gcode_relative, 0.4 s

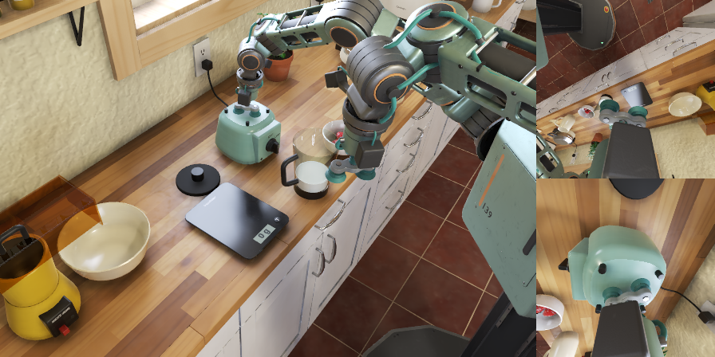R 559 -583 123, 8 -7 -99, 91 -40 10, 0. L 456 -13 410, 3 -7 -100, 100 4 3, 40. Camera 670 492 908, -12 -71 -69, -99 14 2

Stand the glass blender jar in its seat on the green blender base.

T1 G91 G1 X-13.6 Y34.3 Z6.6 A-0.5 B-0.1 C-5.9 S0.0
T2 G91 G1 X-0.3 Y0.5 Z0.0
